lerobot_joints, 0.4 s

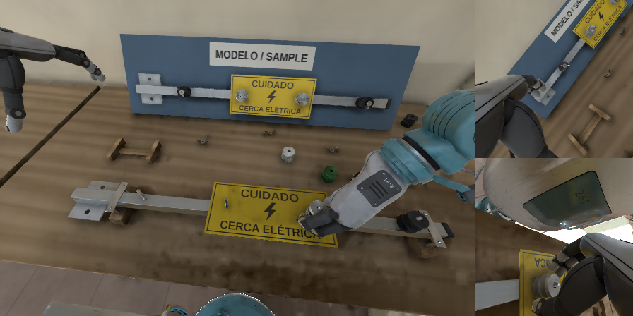R joints 77 59 -59 135 112 -72 -70, 331 -128 83, 25 24 -94, -71 71 -1, 47, tips 15 16 124, 21 77 125, 4 78 126. L joints 134 86 -91 125 94 -80 27, 432 341 212, -1 0 -100, -97 26 1, 96, tips 15 33 110, 21 -126 110, 4 -126 112. Torso joints 224. Base. Head 6 51. Camera 179 8 412, 62 6 -78, 10 -99 0
{"right_j1.pos": 76.6, "right_j2.pos": 58.9, "right_j3.pos": -59.2, "right_j4.pos": 135.1, "right_j5.pos": 112.3, "right_j6.pos": -72.3, "right_j7.pos": -69.9, "right_grip.pos": 49, "right_thumb_x.pos": 15.0, "right_thumb_y.pos": 15.5, "right_thumb_z.pos": 124.3, "right_index_x.pos": 20.9, "right_index_y.pos": 77.3, "right_index_z.pos": 125.3, "right_middle_x.pos": 4.2, "right_middle_y.pos": 77.9, "right_middle_z.pos": 125.5, "left_j1.pos": 133.7, "left_j2.pos": 85.5, "left_j3.pos": -91.4, "left_j4.pos": 125.5, "left_j5.pos": 93.9, "left_j6.pos": -80.4, "left_j7.pos": 27.0, "left_grip.pos": 100, "left_thumb_x.pos": 15.2, "left_thumb_y.pos": 32.7, "left_thumb_z.pos": 110.1, "left_index_x.pos": 21.2, "left_index_y.pos": -126.0, "left_index_z.pos": 110.5, "left_middle_x.pos": 4.2, "left_middle_y.pos": -126.3, "left_middle_z.pos": 111.8, "t1.pos": 224.5, "forward.pos": 0.0, "left.pos": 0.0, "turn_left.pos": 0.0, "pan.pos": 5.9, "tilt.pos": 51.3}

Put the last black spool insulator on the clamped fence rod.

{"right_j1.pos": 79.8, "right_j2.pos": 65.2, "right_j3.pos": -53.8, "right_j4.pos": 134.2, "right_j5.pos": 118.9, "right_j6.pos": -73.9, "right_j7.pos": -66.0, "right_grip.pos": 49, "right_thumb_x.pos": 15.2, "right_thumb_y.pos": 15.3, "right_thumb_z.pos": 124.3, "right_index_x.pos": 20.8, "right_index_y.pos": 77.3, "right_index_z.pos": 125.4, "right_middle_x.pos": 4.3, "right_middle_y.pos": 78.0, "right_middle_z.pos": 125.5, "left_j1.pos": 133.7, "left_j2.pos": 85.5, "left_j3.pos": -91.4, "left_j4.pos": 125.5, "left_j5.pos": 93.8, "left_j6.pos": -80.4, "left_j7.pos": 27.1, "left_grip.pos": 100, "left_thumb_x.pos": 15.0, "left_thumb_y.pos": 32.9, "left_thumb_z.pos": 109.9, "left_index_x.pos": 21.4, "left_index_y.pos": -126.1, "left_index_z.pos": 110.1, "left_middle_x.pos": 4.0, "left_middle_y.pos": -126.5, "left_middle_z.pos": 111.7, "t1.pos": 224.5, "forward.pos": -0.1, "left.pos": 0.0, "turn_left.pos": 0.0, "pan.pos": 6.1, "tilt.pos": 51.3}
